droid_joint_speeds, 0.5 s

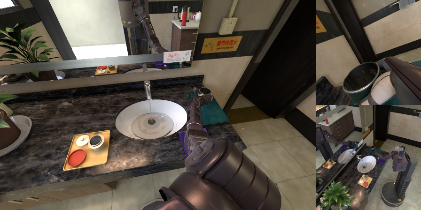R joints 19 29 50 51 -61 -35 145, 346 -736 71, 59 -69 -41, -76 -65 0, 65, tips 11 0 105, 17 78 106, 3 78 106, -11 78 102, -24 77 91. Torso joints 720. Base. Head -44 46. Camera 108 -61 638, 49 -48 -72, -70 -71 0

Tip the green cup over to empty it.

[0.00, 0.01, -0.01, -0.07, -0.07, 0.02, 0.10, 0.37, 0.004, 0.000, 0.000, 0.000, 0.000, 0.000, 0.000, 0.000, 0.000, 0.000, 0.000, 0.000, 0.000, 0.000, 0.000, 0.000, 0.000, 0.000, 0.000, 0.00, 0.00]
